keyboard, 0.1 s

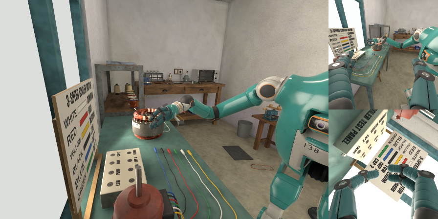R -51 234 558, -72 27 -64, 23 -78 -58, 16, tips 0 -17 129, 12 16 130, -12 16 130. L 421 96 157, -50 7 86, 87 3 50, 126, tips 0 75 145, 12 -74 147, -12 -74 147. Camera 405, 1 29 96, 100 -3 0

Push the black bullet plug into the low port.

R> d6 f17 s15 i4 q1 l6
